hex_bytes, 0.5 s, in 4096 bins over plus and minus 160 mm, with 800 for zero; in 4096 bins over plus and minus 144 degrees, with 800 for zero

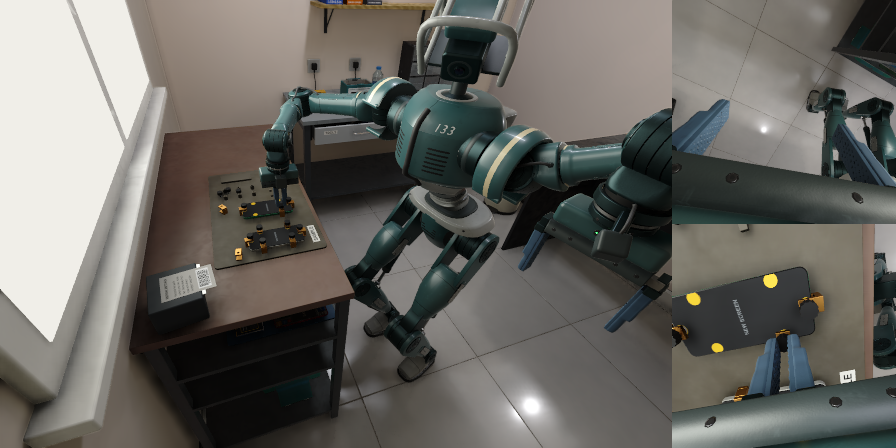R -154 593 851, -1 100 1, 95 0 31, 10. L 331 331 288, 0 100 0, -54 0 84, 110. Base. Camera 649, 2 62 78, 100 -4 0

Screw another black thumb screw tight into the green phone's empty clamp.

9497C569E800800800E8D800800800800800800000800800800
